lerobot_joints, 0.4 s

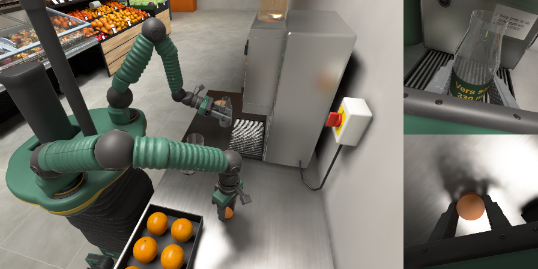R joints 12 61 42 74 -42 61 -117, 589 -90 13, 0 0 -100, -47 -88 0, 45. L joints 30 31 -6 142 143 66 -172, 519 362 130, 94 3 -35, 3 -100 0, 54. Torso joints 675. Base. Camera 640 -545 747, -21 75 -63, 97 25 -3
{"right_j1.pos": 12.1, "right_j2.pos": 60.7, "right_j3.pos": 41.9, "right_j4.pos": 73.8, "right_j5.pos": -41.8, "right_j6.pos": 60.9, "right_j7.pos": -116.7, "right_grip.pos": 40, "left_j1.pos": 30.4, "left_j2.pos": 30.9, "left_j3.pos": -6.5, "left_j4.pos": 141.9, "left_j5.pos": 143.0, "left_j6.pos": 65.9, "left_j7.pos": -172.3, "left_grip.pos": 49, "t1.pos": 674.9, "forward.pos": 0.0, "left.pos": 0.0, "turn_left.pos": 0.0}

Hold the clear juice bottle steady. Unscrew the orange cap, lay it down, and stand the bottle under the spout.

{"right_j1.pos": 12.0, "right_j2.pos": 61.0, "right_j3.pos": 41.8, "right_j4.pos": 73.3, "right_j5.pos": -41.9, "right_j6.pos": 61.2, "right_j7.pos": -116.9, "right_grip.pos": 62, "left_j1.pos": 25.0, "left_j2.pos": 34.3, "left_j3.pos": -9.4, "left_j4.pos": 137.4, "left_j5.pos": 145.4, "left_j6.pos": 65.4, "left_j7.pos": -170.0, "left_grip.pos": 45, "t1.pos": 674.8, "forward.pos": 0.0, "left.pos": -0.1, "turn_left.pos": 0.0}
